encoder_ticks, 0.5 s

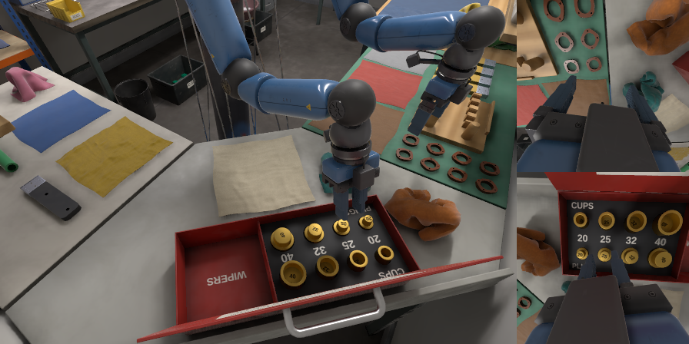R joints 0 28 86 -6 -94 14, 665 -238 138, 34 -10 -93, -27 -96 0, 31. L joints -12 39 75 0 -114 12, 630 100 163, 0 0 -100, 0 -100 0, 94. Torso joints 666. Base. Camera 782 -570 625, -50 40 -77, 64 77 -2
2049,2369,3031,1984,975,2206,31,1913,2491,2903,2048,751,2183,94,666,0,0,2048

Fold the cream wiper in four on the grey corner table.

2049,2366,3020,1984,987,2207,31,1913,2488,2893,2048,763,2183,94,687,0,0,2048
